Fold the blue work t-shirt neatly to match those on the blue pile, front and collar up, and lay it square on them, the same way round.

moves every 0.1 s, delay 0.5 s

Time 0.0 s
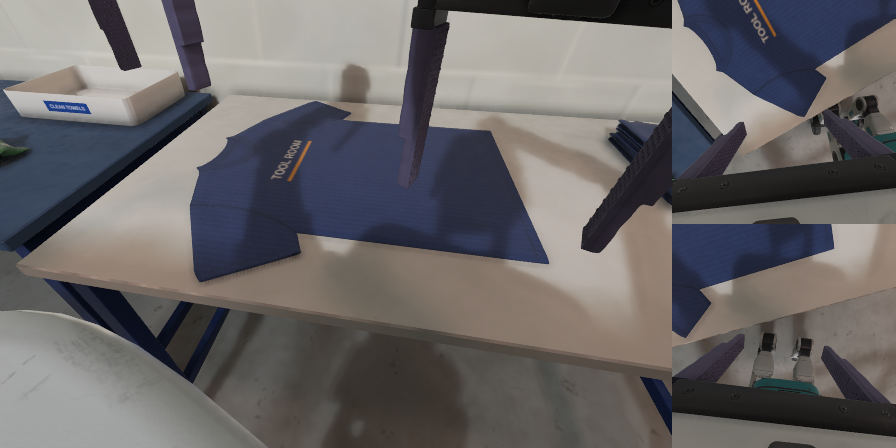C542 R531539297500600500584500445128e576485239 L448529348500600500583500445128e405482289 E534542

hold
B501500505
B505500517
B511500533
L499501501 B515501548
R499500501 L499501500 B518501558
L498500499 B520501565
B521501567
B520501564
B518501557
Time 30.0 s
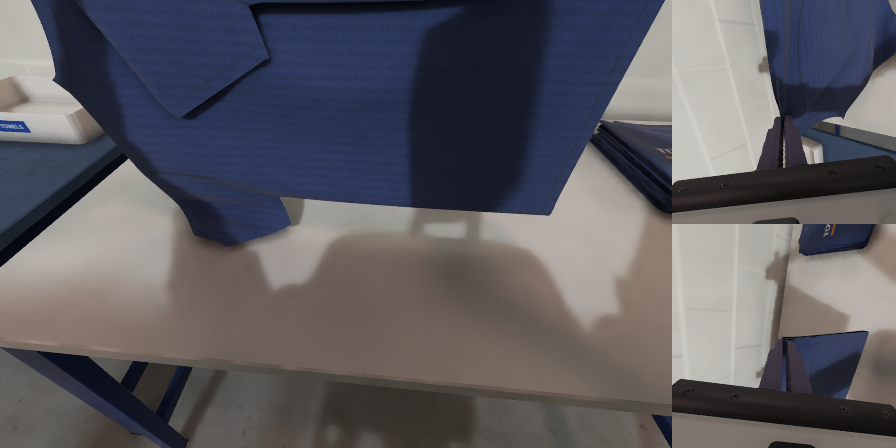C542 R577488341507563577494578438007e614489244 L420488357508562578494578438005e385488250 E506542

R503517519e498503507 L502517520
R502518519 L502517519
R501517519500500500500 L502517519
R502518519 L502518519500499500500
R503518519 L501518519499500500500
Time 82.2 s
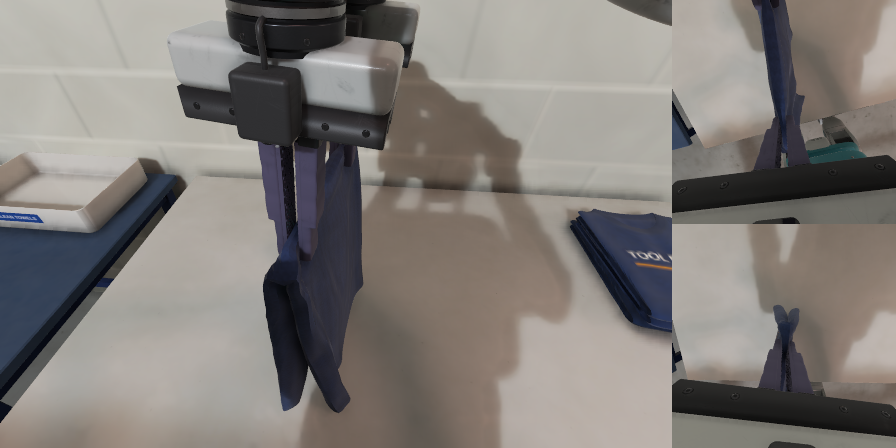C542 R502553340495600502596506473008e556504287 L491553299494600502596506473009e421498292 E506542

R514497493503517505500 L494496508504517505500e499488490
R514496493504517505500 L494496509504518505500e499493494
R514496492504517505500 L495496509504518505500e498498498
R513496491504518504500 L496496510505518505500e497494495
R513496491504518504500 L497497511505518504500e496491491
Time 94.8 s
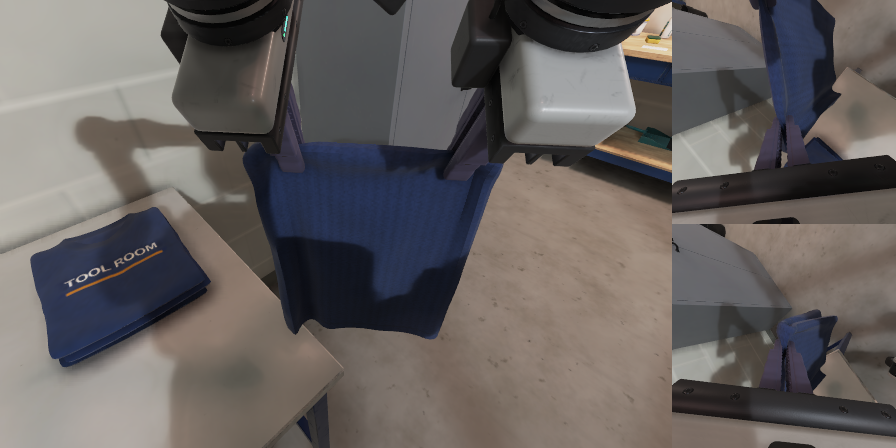C542 R531543319505585552492553415007e598483256 L489543323505585553492553416008e411494285 E506542

B513501572
B513501568
B512501564
L501500500 B511500560
B510500555
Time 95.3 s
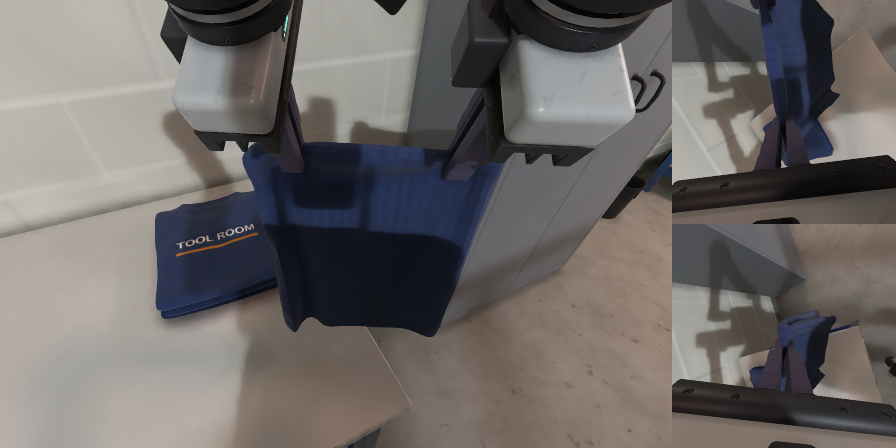C542 R531543319505585552492553415007e598483256 L489543323505585553492553416008e411494285 E506542

R501499499 B510500550
B509501544
B507501538
B506500531
B505500525
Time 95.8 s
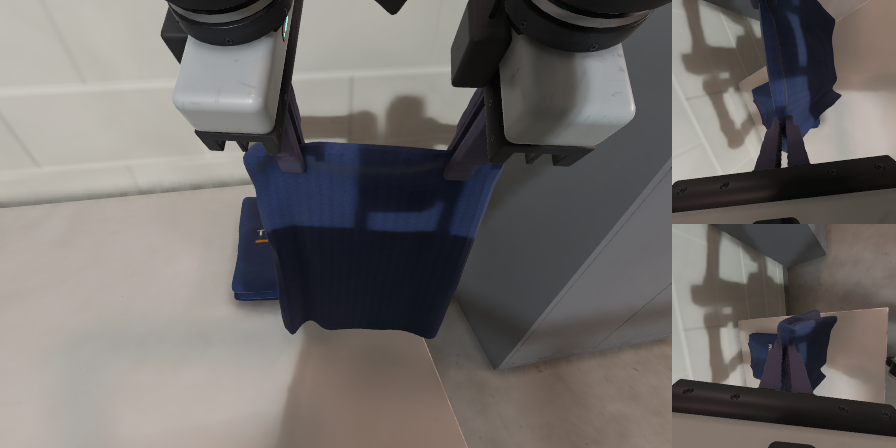C542 R531543319505585552492553415007e598483256 L489543323505585553492553415008e411494285 E506542

B503500518
R501500500 L501500500 B502500511
B501500505
hold
hold
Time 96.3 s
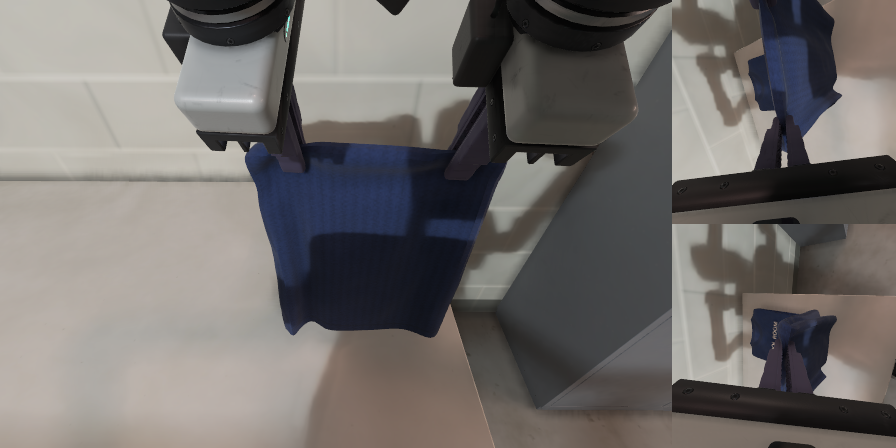C542 R532543319505585553492553415007e599483256 L489543323505585553492553416008e411494286 E506542

hold
hold
hold
hold
hold
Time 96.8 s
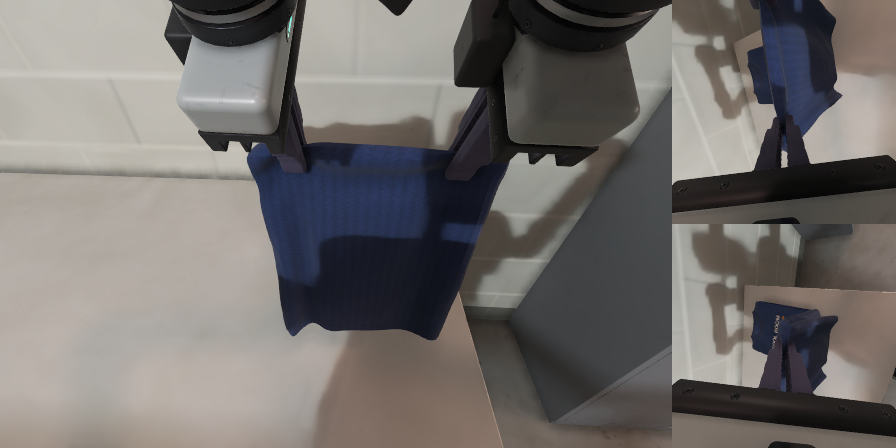C542 R532543319505585553492553415007e598484256 L489543323505585553492553416008e411494286 E506542

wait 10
B501500500
B504500500
B506500500
B507500500
B505500500
hold
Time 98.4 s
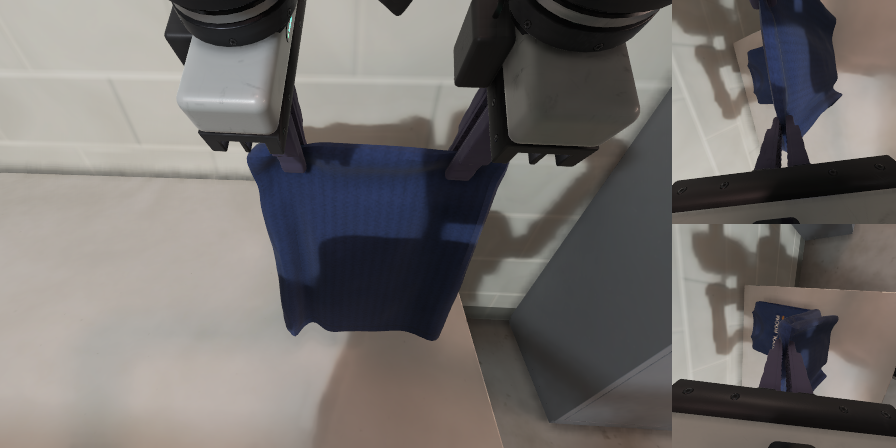C542 R532543319505585553492553415007e599484256 L489543323505585553492553416008e411494286 E506542

hold
hold
hold
hold
hold
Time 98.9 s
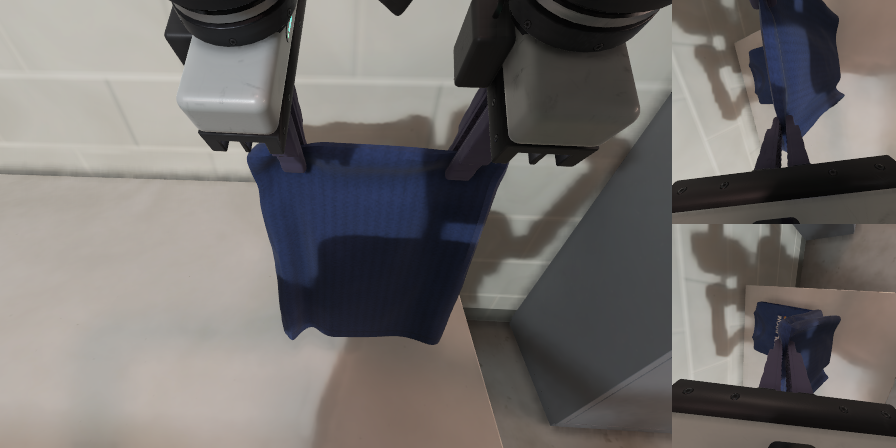C542 R532543319505585553492553415007e598483256 L489543323505585553492553415008e411494285 E506542

hold
hold
hold
hold
hold
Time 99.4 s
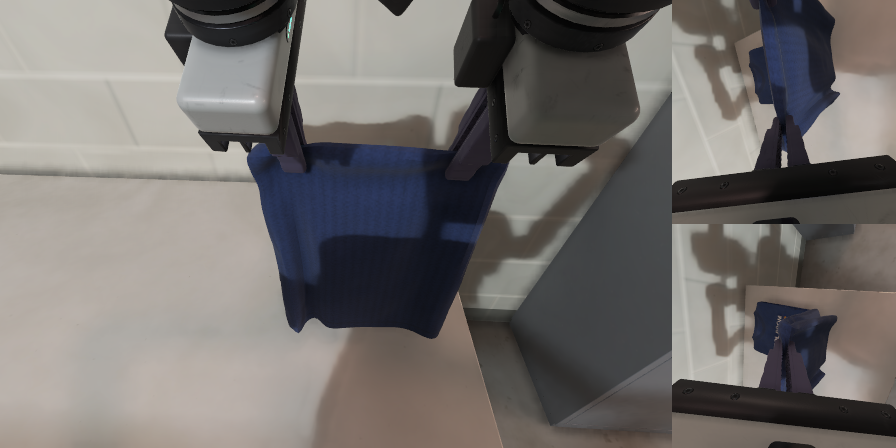C542 R532543319505585553492553415007e599484256 L489543323505585553492553416008e411494286 E506542

hold
hold
hold
hold
hold
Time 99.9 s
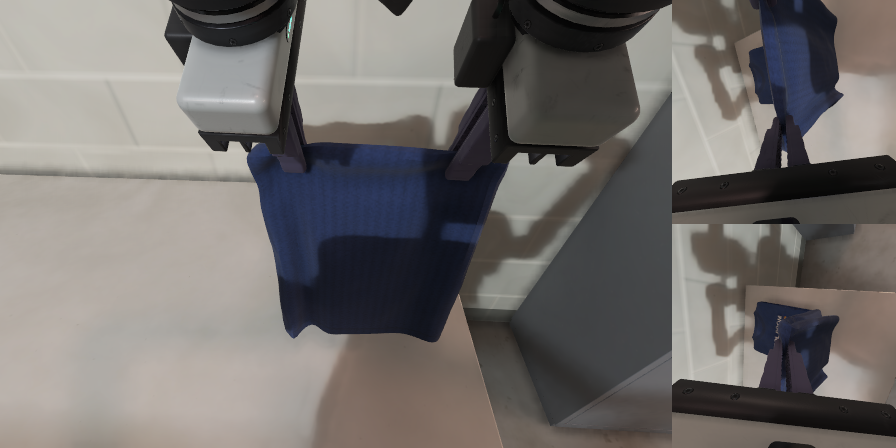C542 R532543319505585553492553415007e599484256 L489543323505585553492553416008e412494286 E506542

hold
hold
hold
hold
R500500502501500500500 L500500503
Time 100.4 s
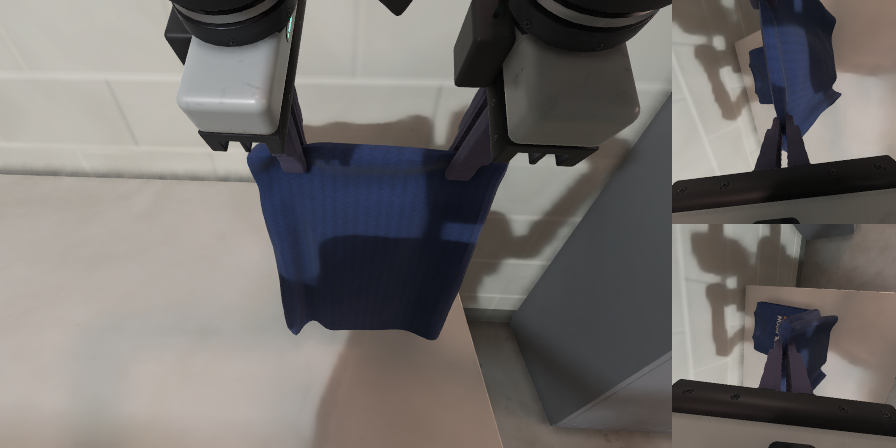C542 R532543319505585553492553415007e599484256 L489543323505585553492553416008e412494286 E506542

R500500505 L500499506501500499500
R501500507501500500500 L501499507502500499500
R501499509502500500500 L500499508503500500500
R501499510503500499500 L500499510503500500500
R501499511503500499500 L501499512503499499500
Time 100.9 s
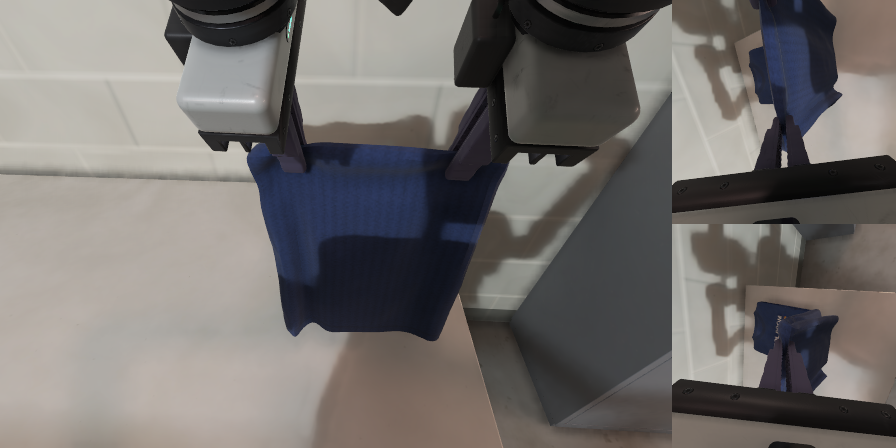C542 R532543319505585553492553416007e599484256 L489543323505585553492553416008e411494286 E506542

R500499513503500500500 L501499514503499499500
R501498515503500500500 L501499515503500499500
R501498517504500499500 L501498517504500499500
R501498518504500499500 L501498518504499500500
R501499519504500500500 L501498519504499500500
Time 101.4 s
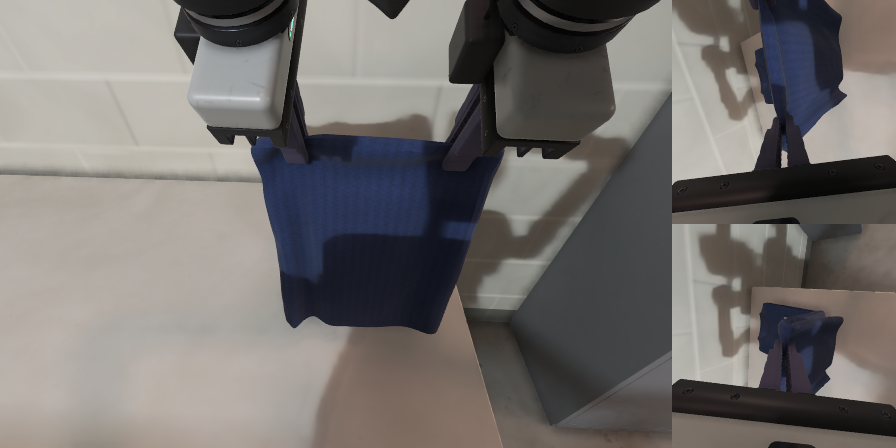C542 R532543323506583556492556418007e598484257 L490543328505583556492556418008e411495286 E506542

R502498521505500500500 L501498521505500499500
R502498522506499499500e496500503 L502498522506500499500e500502501
R501498524506499499500 L501498523506500499500e502501501
R502497525506500499500 L501497525506500499500
R502498527506500499500 L502498527506500499500
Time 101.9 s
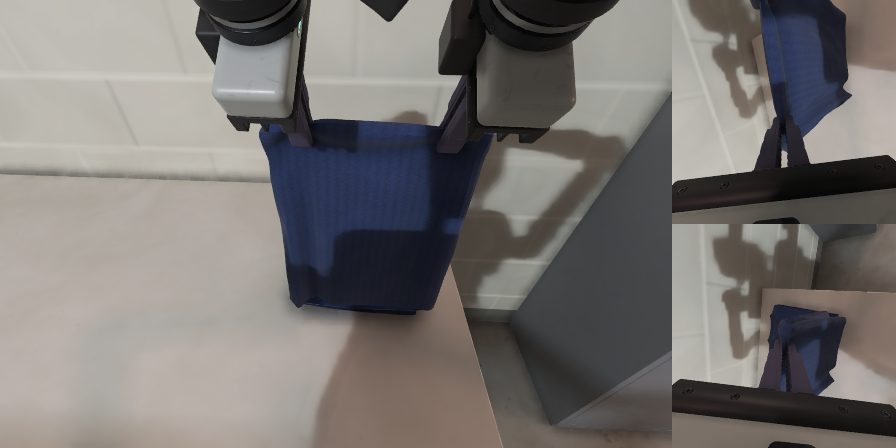C542 R532542333506579561492561421007e597485260 L490542337505579561493561421008e412497288 E506542

R502498528506500500500 L502498528507499499500
R502498529507500500500 L502498529507499499500
R502498529507500499500 L502498529507500499500
R502498529507499499500 L502498529507500499500
R502499529507499499500 L501499529507500499500e504504504
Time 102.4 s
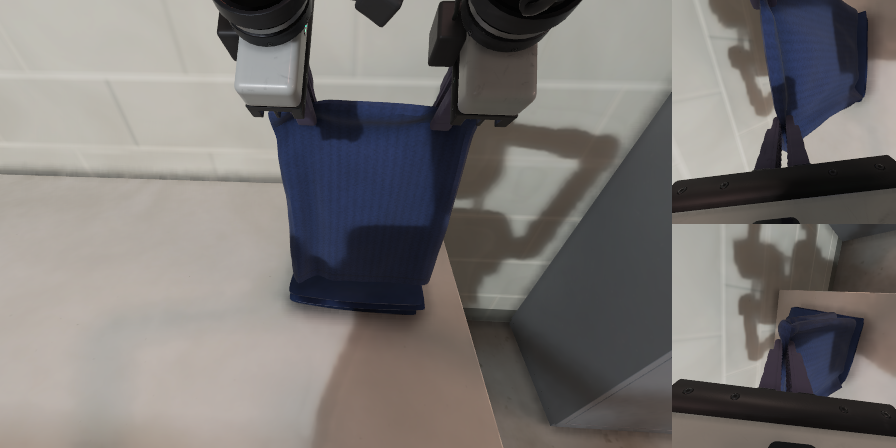C542 R533541346507572569493569428007e595486263 L491541350507573568493569428008e413498289 E506542

R502499529507500499500 L502498529507500499500e504503504
R502498529507500499500 L502498529507500499500e505505505
R502499529507500500500 L501499529507500499500
R502499529507500500500 L502499529508500499500
R503499529507500499500e492507509 L502500529508500500500
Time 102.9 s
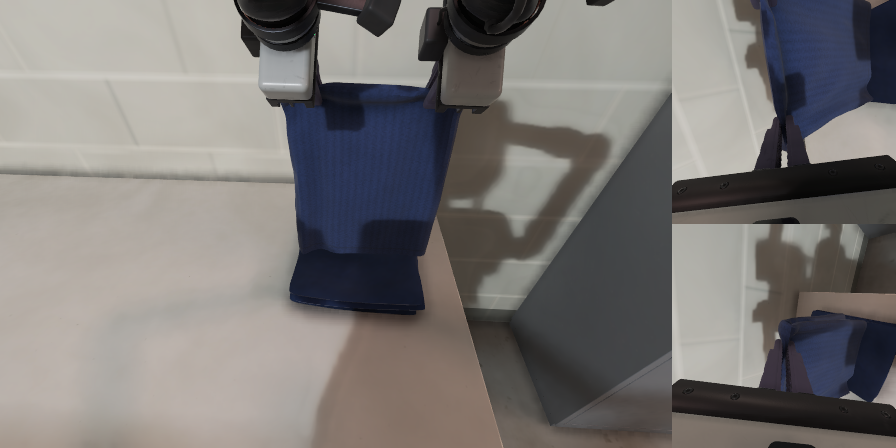C542 R534540362507564577494577437007e592490268 L492540366507564577494577436008e415502293 E506542

R502499529507500499500e491507509 L502499529507500500500
R502500529507499500500e491509510 L501499529507500499500
R502500529507499499500e492511511 L502500528507500499500
R502500529507500499500e491512512 L502500528507500499500
R502500529507500500500e490512512 L502500529507500499500
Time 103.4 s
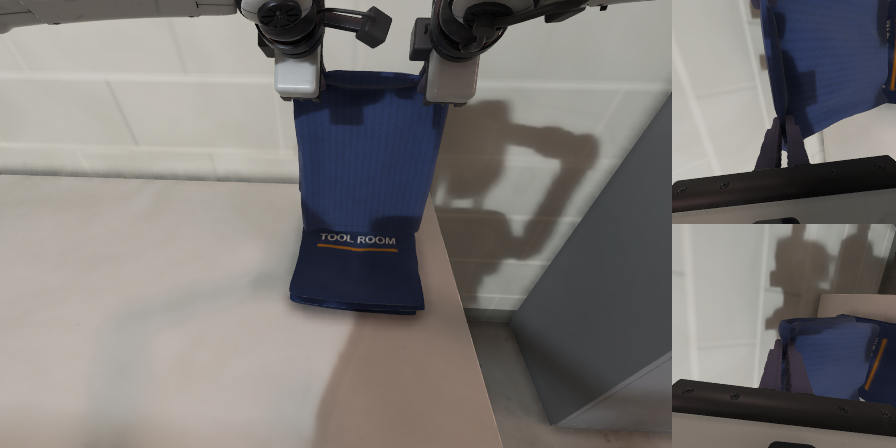C542 R535540379508554584495584446007e588494274 L493540383508554584495584446008e418505296 E506542

R502500528507500500500 L502501529507500499500
R502500528507500499500 L502500528507500499500
R502501527507500499500 L501500527507500499500
R502501525506500499500 L501500525507500499500
R502500524506500499500 L501500524507500499500
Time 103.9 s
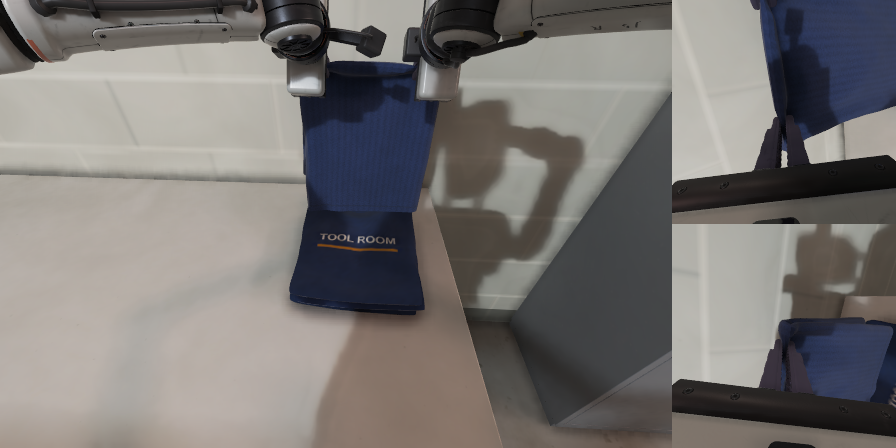C542 R536540395508543590496590457007e583499280 L494540399508543590496590457008e424510299 E506542

R502500523506500500500 L502501522506500500500
R501500521505499500500 L501501521505499500500
R502500519505500499500 L501500520505499499500
R501500518505500499500 L501500518505500499500
R501500517504500500500 L501500516505500500500
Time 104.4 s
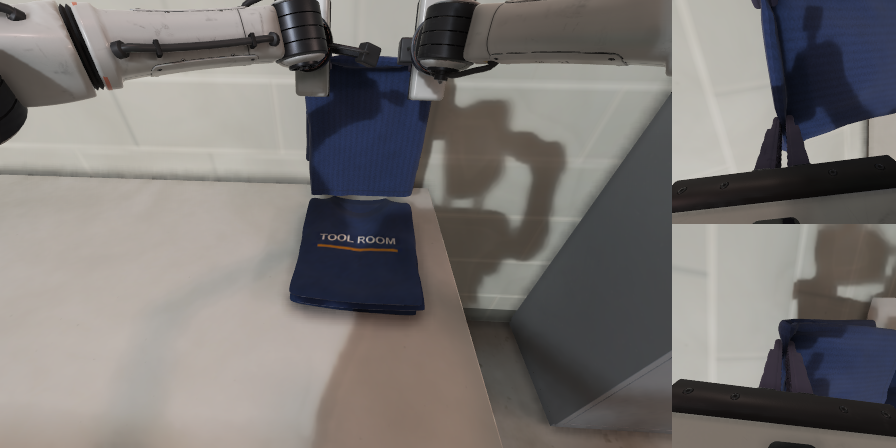C542 R537541411509533594497595467007e576508286 L495541414509532594497595468008e430517303 E506542

R501500515504500500500 L501500515504500500500
R501500513504500500500 L501499514503500500500
R501500512503500500500 L501500512503500499500
R501500511503500499500 L500500510503500499500
R500500509 L500500509503500500500
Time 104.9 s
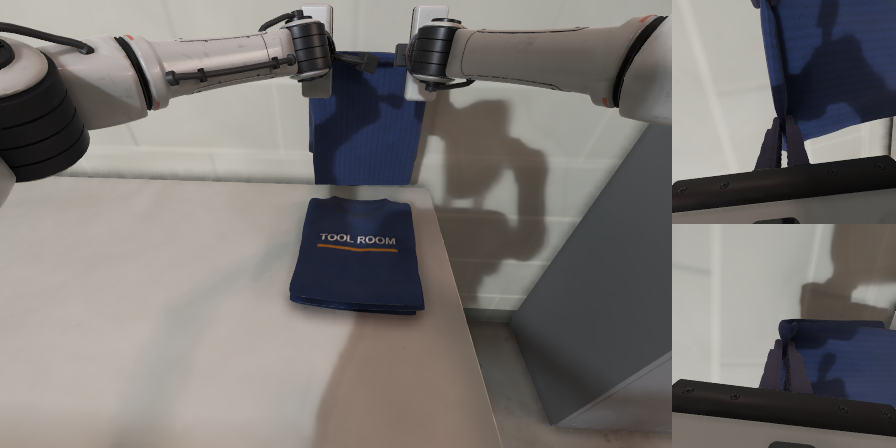C542 R538542422508524597498597476007e569516291 L495542426508524597498597476008e438523305 E506542

R501500507502500500500 L501500507
R501499506502500500500 L500500506502500500500
L500499503
R499500501501500500500
R500499500
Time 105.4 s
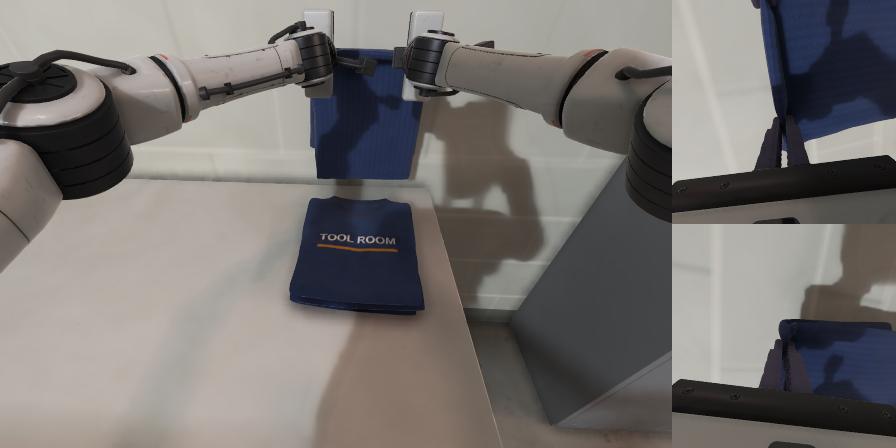C542 R538542429508519598499598481007e561524293 L496542433509519598499598481008e446527305 E506542

hold
hold
L500500500501500500500
hold
hold
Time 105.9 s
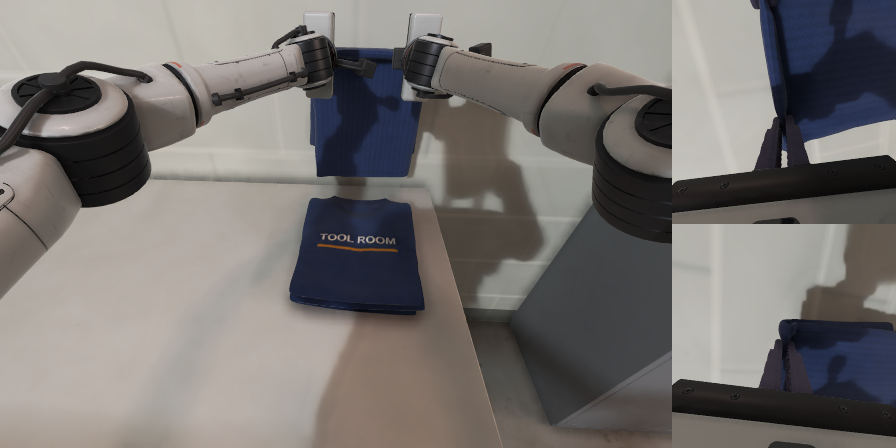C542 R538542431508518598499598483007e557527294 L496542435509518598499598482008e449529305 E506542

hold
hold
hold
hold
hold
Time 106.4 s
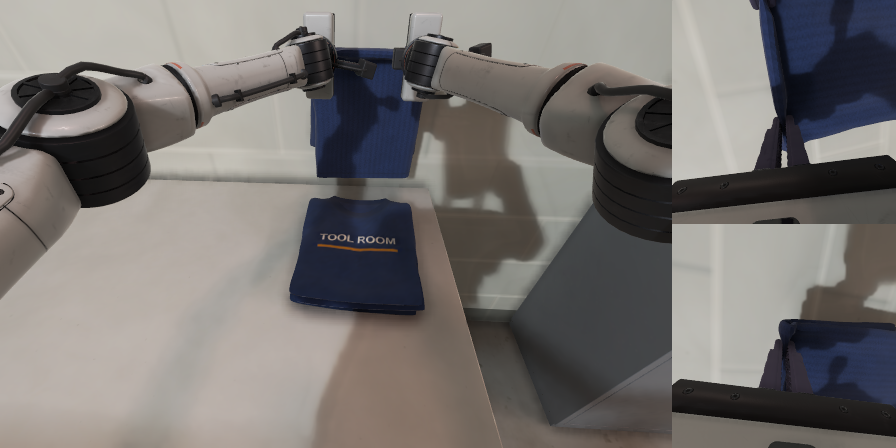C542 R538542431508517598499598483007e557527294 L496542434509517598499598483008e449529305 E506542

hold
R500500500
R500502499 L500501499
R500505498 L499504498
R500508497500500500500 L499508497500500500500
R499511495499500500500 L500511496499500500500e496498500
R500513494 L500514494e493499500
R500515493498500500500 L499515492499500500500
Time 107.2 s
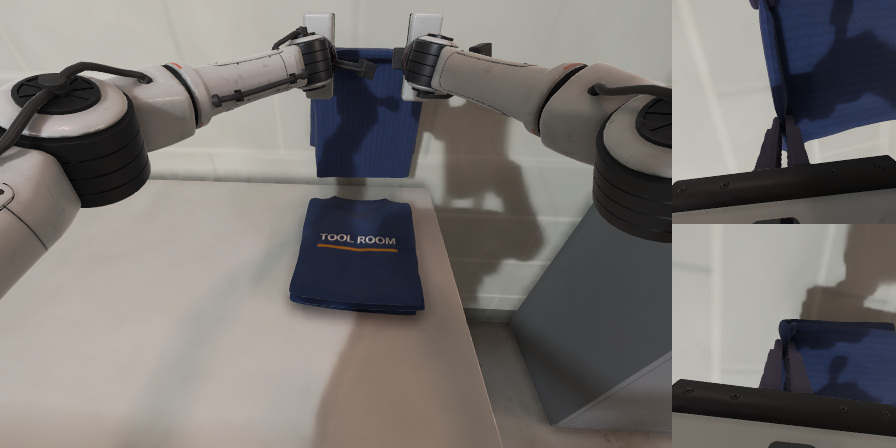C542 R538542431508517598499598483007e557527294 L496542434509517598499598483008e449529305 E506542

R499517490 L498516490498500500500
R499515487498500500500 L498515488498500500500
R499512484498500501500 L499512485498500500500
R499509482498501501500e514488496 L499509482
R498508481498501500500e512487495 L498507480498500501500
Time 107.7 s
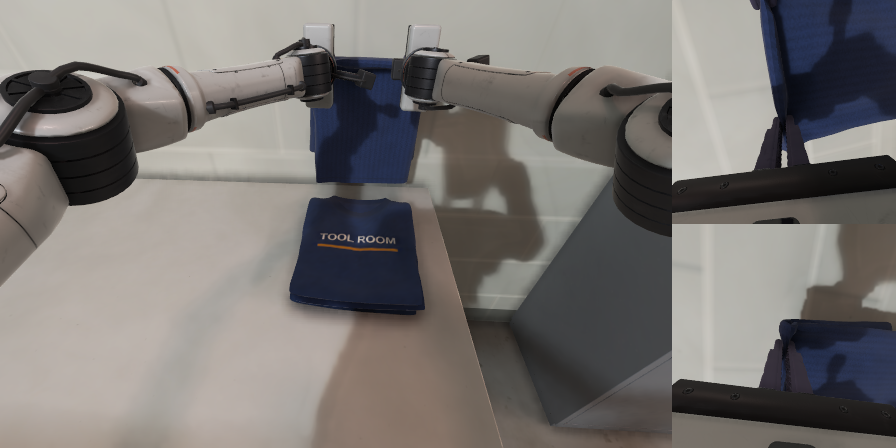C542 R538547429508518598499598482007e561526294 L496547432509518598498598482008e446529306 E506542

R498508480497500500500 L497508480497500501500
R499509481497500500500 L498508481497500500500
R499508481498500500500 L499508481498499500500
R498508481497500500500 L498508481498499500500
R498509481497500500500 L498509481497500500500
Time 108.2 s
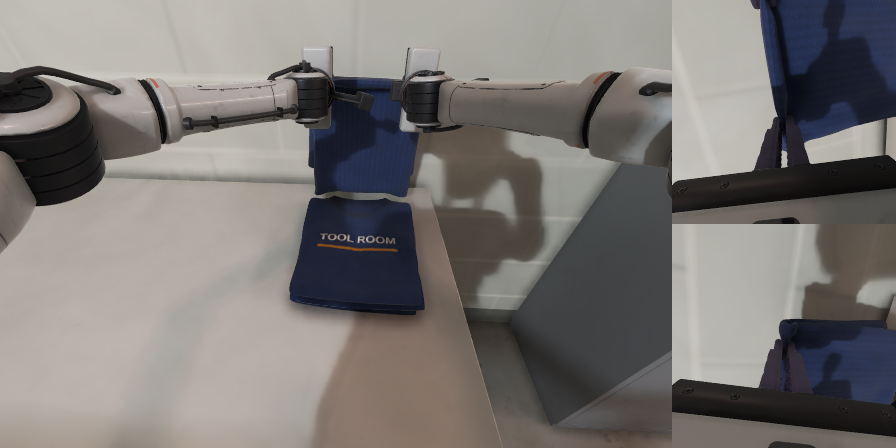C542 R537555421508523597498597478007e569523292 L495555425509522597498598478008e437529306 E506542

R498511482498500500500 L498511483
R499513484498500500500 L498513484498500500500e493499499
R499515485497500501500 L498515485498500501500
R499515485497500501500 L499514485498500501500
R498515485498500500500 L499515485497500500500
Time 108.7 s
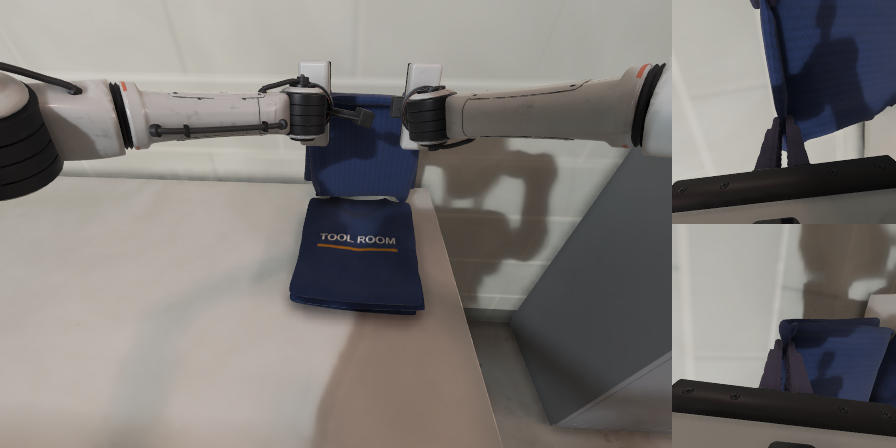C542 R537560410508528596498596473007e576518290 L494559414508527596498596473008e429528305 E506542

R499515485498501500500e502499499 L498515485497500500500
R499515485497501500500 L498515485498500500500
R498514484497500500500 L499515484498500500500
R499515484498500500500 L499514485498499500500
R499515485498500500500 L498514485498499500500
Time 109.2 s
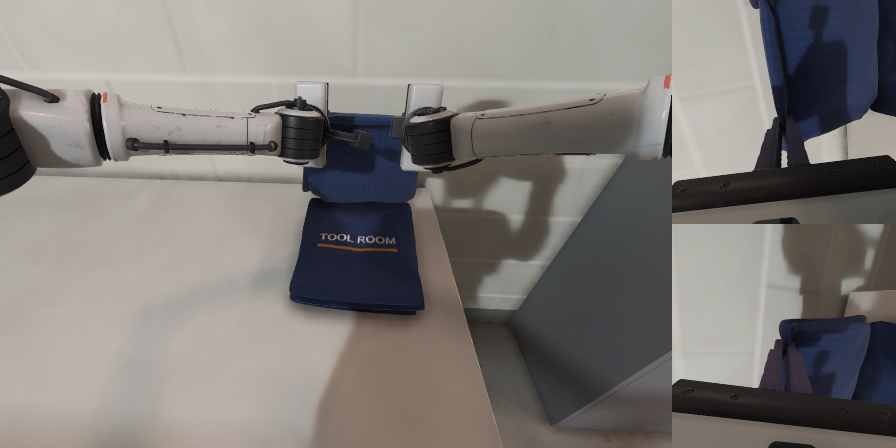C542 R536567401508532594497595468007e581517289 L493567405508531595497595469008e424528304 E506542

R499515485497500500500 L498515485497500501500
R499514485497500500500 L498515485497500501500e496501499
R499514485498500500500 L499514485497500500500e496501499
R499513486498500500500 L499513486498500500500e496501499
R499511489498500500500 L498511489498500500500
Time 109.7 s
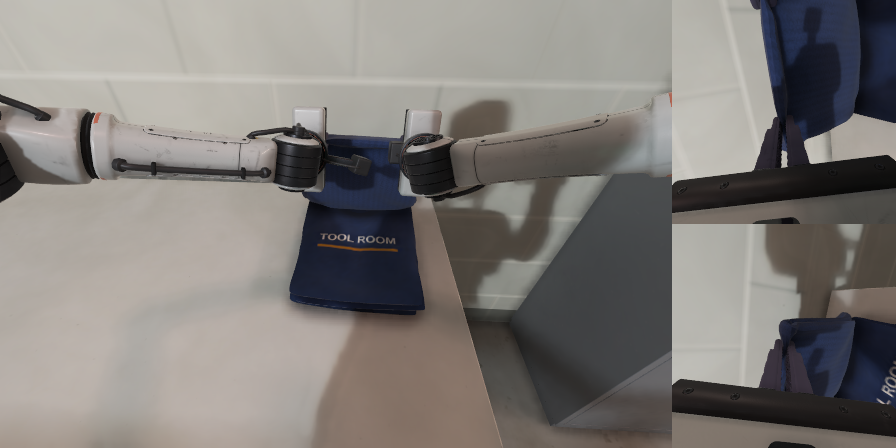C542 R535575392508536593497593464007e583518288 L493575396508536593497593464008e421530304 E506542

R499509491498500500500 L499509491498500500500
R499507493 L499507493
R500505495 L500505495
R500503497 L500503497499500500500
hold
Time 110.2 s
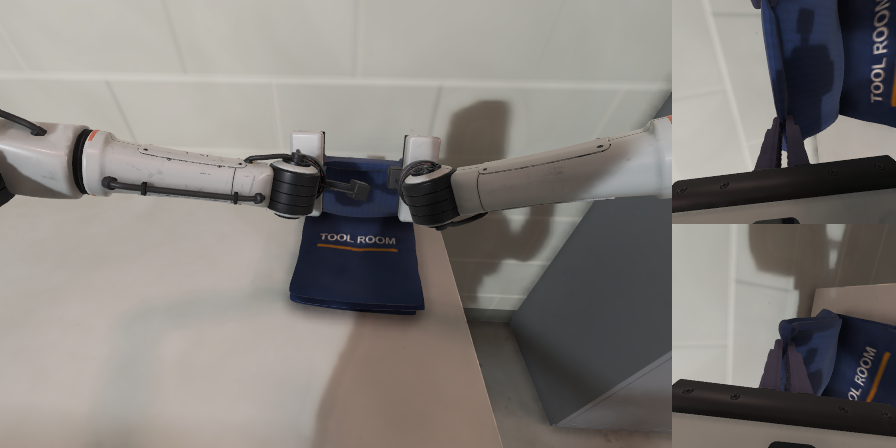C542 R534583384508540591497592460007e585519288 L492583388508540591496592460008e419532303 E506542

R500500500499500500500
hold
hold
hold
hold
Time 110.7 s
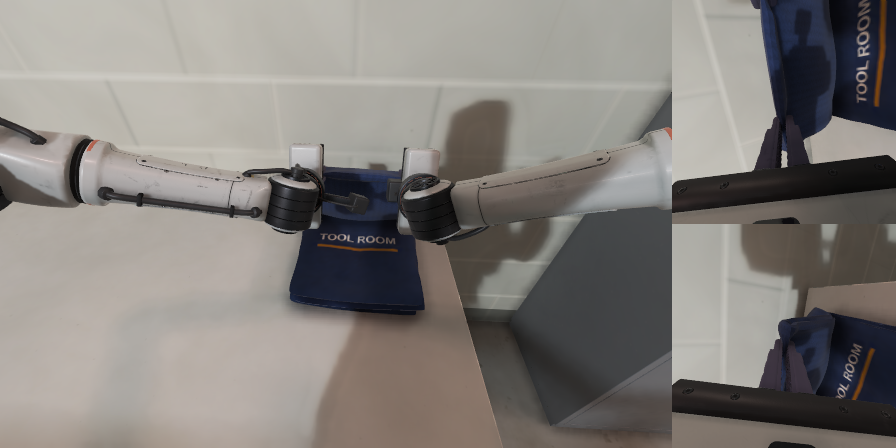C542 R534586380508542591497591458007e586521288 L492586384508542590496591458008e418533303 E506542

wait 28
R500502498 L499503498
R500506495 L499506495499500500500
R499510491499500500500 L499510491
R499513488498500500500e499502501 L499513488498500501500
R499515486e499503501 L498515487
R499516485498500501500 L498516485498499500500
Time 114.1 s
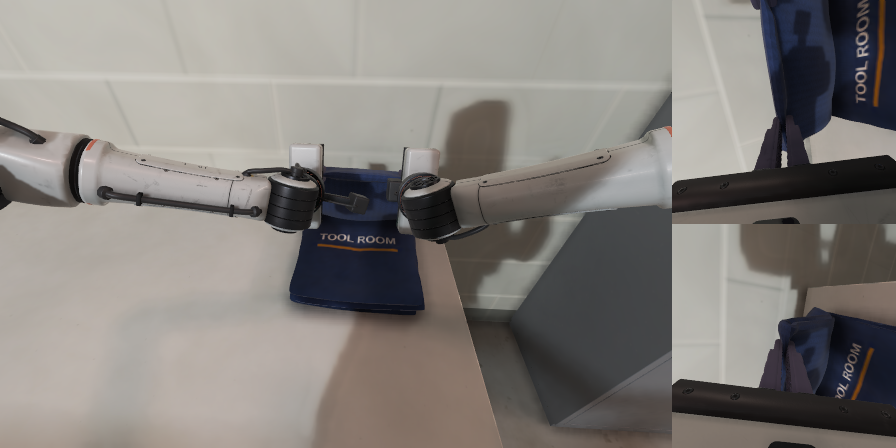C542 R534586380508542590497591458007e586520288 L492586384508542590496591458008e418533303 E506542

R499518485 L498517485498499500500
R499517485498501500500 L499516485498500500500
R498517485 L499517485498500500500
R498517485498500500500 L498518485497500500500
R499517485497500500500 L498517485e500504500
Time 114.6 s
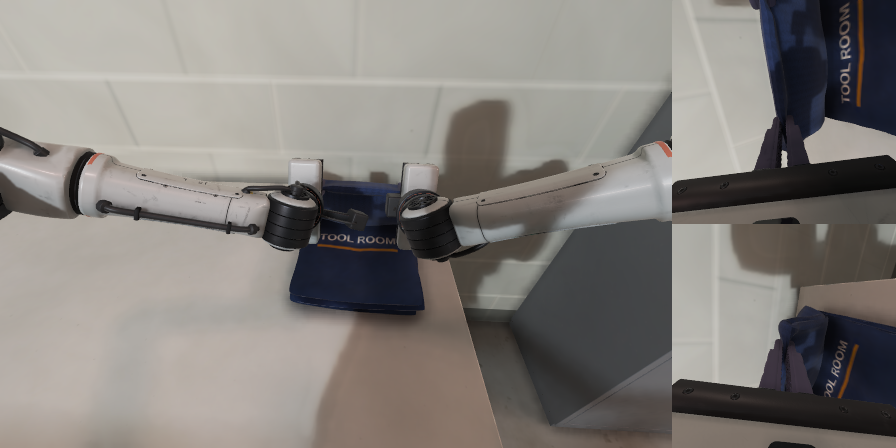C542 R534592375508544590497590456007e586522288 L491592379508544590496590456008e417535303 E506542

R499517485 L499517485498500501500e500506500
R499517484498500500500 L499516485498500501500e501508500
R499516485498500500500 L499517485498500500500e502508500
R499517485498500500500 L498517485497500500500
R499517485498500500500 L498517485497500500500
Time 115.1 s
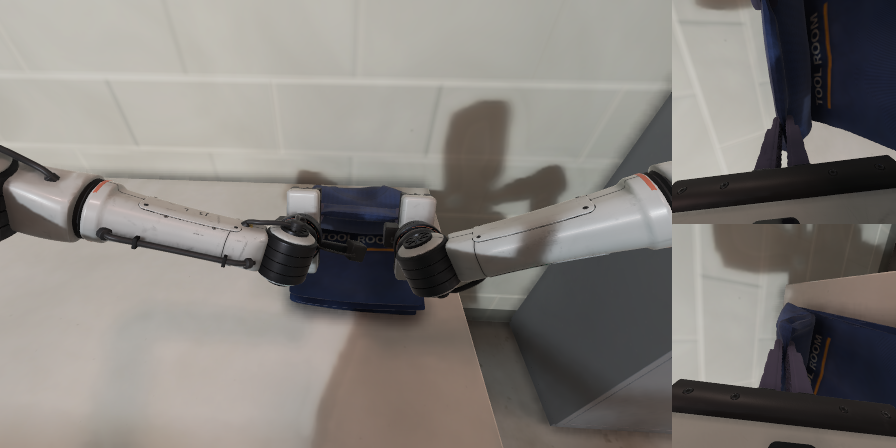C542 R533602367508547588496588453007e586527289 L490602371508547588496588453008e417540303 E506542

R498517485497500500500 L498517485497500500500
R498517485497500500500e496506502 L499517485
R499515486498500500500 L499515486498500501500
R499514487498500500500 L499514487498500500500
R499511490 L499511490498500500500
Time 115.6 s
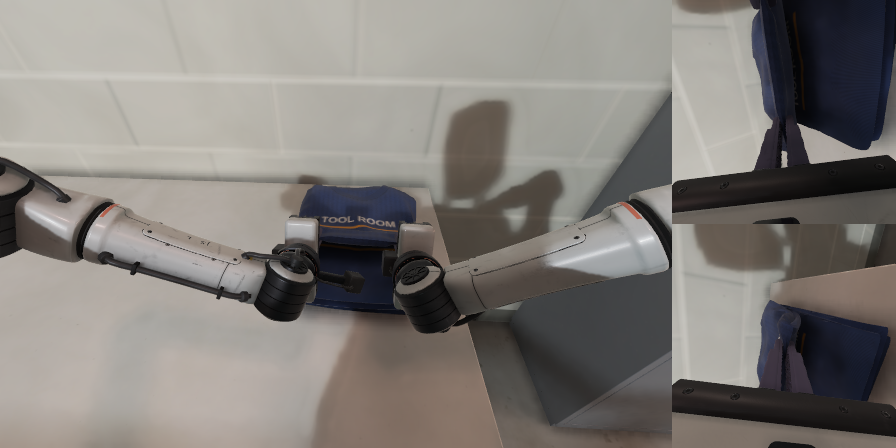C542 R532611358508550586496587450007e586532290 L490611362508550586495586450008e417544303 E506542

R500507493499500500500 L499508493
R500503496 L500504496
R500501499 L500501498499500500500
hold
R500500500
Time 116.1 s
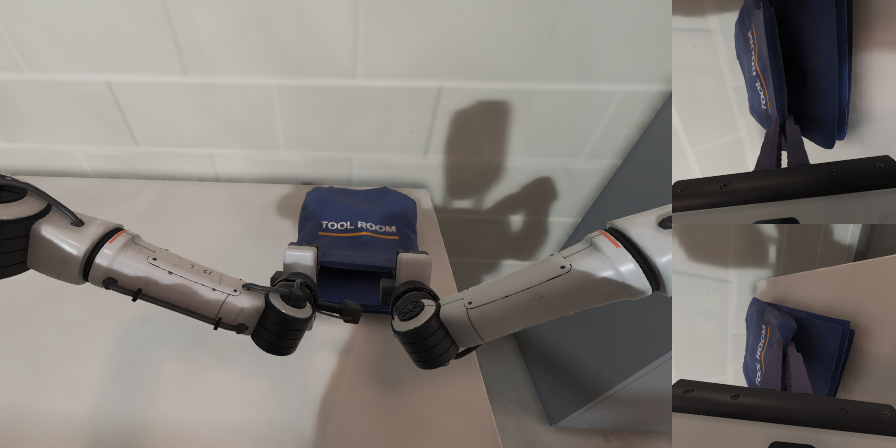C542 R531620351508554584496584447007e584537291 L489620354508553584495585447008e417550302 E506542

hold
hold
hold
R500502498498500501500 L500502498499499500500
R500504495497500501500 L500504496497499500500
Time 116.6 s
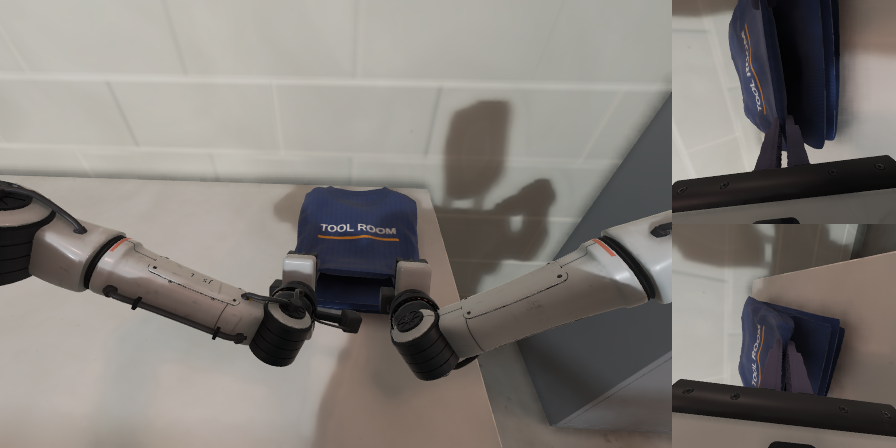C542 R531622349507554584496584446007e584538291 L489622352508554584495584446008e417551302 E506542

R501505494497500500500 L500505494497500501500
R500506494497500500500 L500505493497500501500
R500505493497500500500 L500506492496500500500
R500504493497500500500 L500505493496500500500
R500504493497500500500 L499504493497500500500
R500503493497500500500 L500503494497500500500
R500502496 L500502496
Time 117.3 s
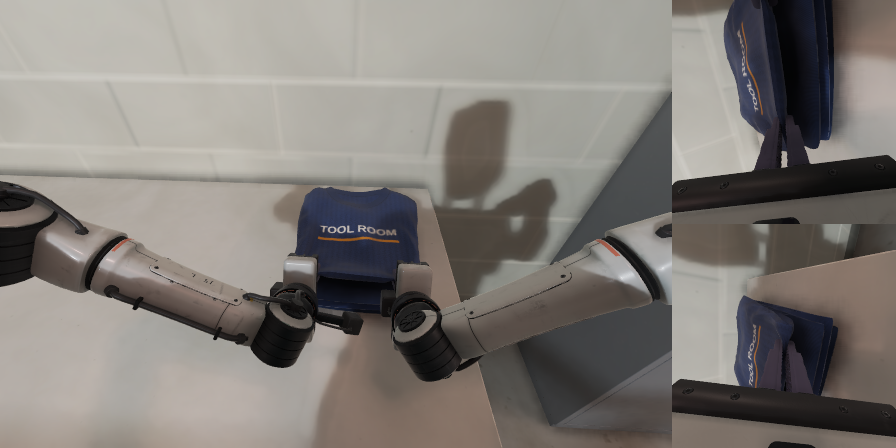C542 R531624347507557582495582443007e585538291 L489624351507557582495582443008e418551302 E506542

hold
hold
hold
hold
hold
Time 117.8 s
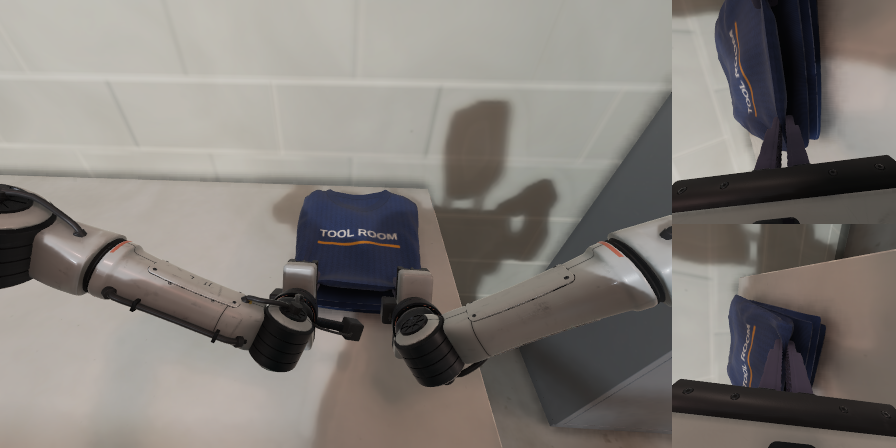C542 R531626343507561579495579439007e586538290 L489626347507561579495579439008e417552302 E506542

hold
hold
hold
hold
hold
R500500500500500500518 L500501500499500500517
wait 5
R500501499
R500500496 L499500497500500500503
R499499493499500500503 L499499493e501498501
